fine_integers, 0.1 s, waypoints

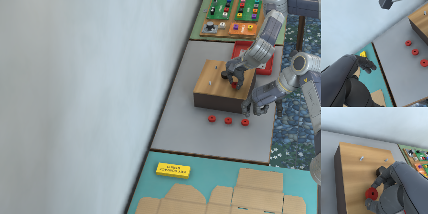R 506 -60 100, 1 1 -100, 67 -74 0, 11, tips 15 28 124, 16 64 126, 6 44 63, -10 43 56, -22 42 51. L 402 185 191, 0 0 -100, -100 0 0, 84, tips 15 3 125, 24 -96 125, 7 -96 125, -10 -40 66, -21 -39 59. Base. Camera 424 1342 1288, 19 -71 -67, -98 -17 -10
50586,-6031,9991,-29267,-11341,-175,1107,1517,2829,12428,1574,6431,12590,642,4441,6303,-1010,4301,5601,-2196,4199,5118,40153,18532,19120,22170,-22218,-45,8355,1499,257,12457,2393,-9581,12548,690,-9617,12486,-1023,-3980,6635,-2132,-3938,5949,0,0,0

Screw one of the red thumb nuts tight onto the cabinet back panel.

50623,-6027,9888,-29441,-10866,-62,0,1617,2929,12428,1574,6231,12590,639,4398,6306,-1020,4325,5578,-2120,4108,5107,40140,18504,19115,22109,-22375,-4,8302,1513,289,12442,2388,-9569,12541,686,-9636,12486,-1031,-3982,6650,-2096,-3942,5951,-40,-7,1
